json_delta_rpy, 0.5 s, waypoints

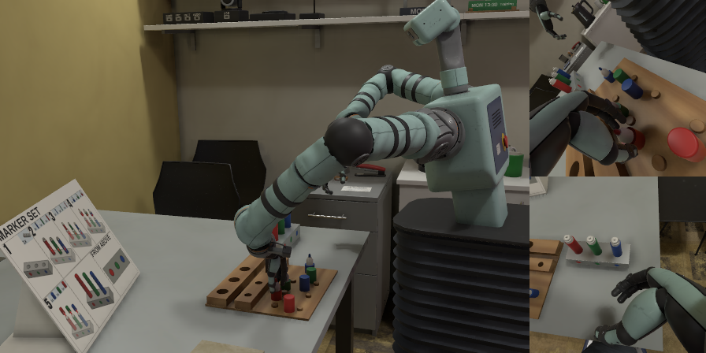R 394 2 172, -46 62 -64, 77 -8 -63, 44, tips 13 11 104, 20 68 105, 6 67 105. L 366 438 42, 0 1 -100, -13 99 1, 30, tips 12 -18 105, 20 -60 105, 5 -61 105. Base. Camera -231 1541 610, 48 -85 -24, -88 -48 -3

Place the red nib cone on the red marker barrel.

{"right": {"position": {"x": 0.3, "y": 0.0, "z": -0.1}, "grip": 0.54, "thumb": {"thumb_x": 0.1, "thumb_y": 0.7, "thumb_z": 0.6}, "index": {"index_x": -0.1, "index_y": 0.2, "index_z": -0.3}, "middle": {"middle_x": -0.2, "middle_y": -0.7, "middle_z": 0.5}}, "left": {"position": {"x": 0.3, "y": -0.5, "z": 0.1}, "grip": 0.20, "thumb": {"thumb_x": 0.4, "thumb_y": -9.0, "thumb_z": 0.1}, "index": {"index_x": 0.0, "index_y": 8.3, "index_z": 0.1}, "middle": {"middle_x": 0.0, "middle_y": 6.6, "middle_z": 0.0}}, "base": {"forward": -0.1, "left": -0.8, "turn_left": 0.0}}
